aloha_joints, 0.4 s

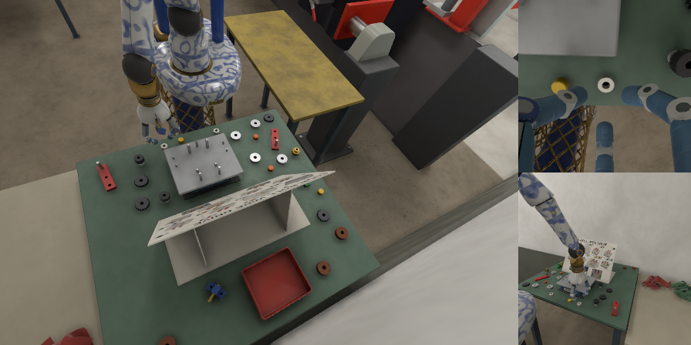R joints 32 19 -2 131 0 29 83, 342 -192 68, 0 -1 -100, -46 -89 1, 38, tips 0 -27 147, 23 13 147, -23 13 147. Torso joints 575. Base. Camera 914 -191 725, -42 31 -85, 42 90 12
[0.565, 0.335, -0.028, 2.283, 0.000, 0.514, 1.456, 0.26, 0.000, -0.027, 0.147, 0.023, 0.013, 0.147, -0.023, 0.013, 0.147, 0.575, 0.000, 0.000, 0.000]

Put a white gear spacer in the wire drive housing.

[0.569, 0.363, -0.026, 2.282, 0.006, 0.487, 1.448, 0.26, 0.000, -0.027, 0.147, 0.023, 0.014, 0.147, -0.023, 0.013, 0.147, 0.575, 0.000, 0.000, 0.000]
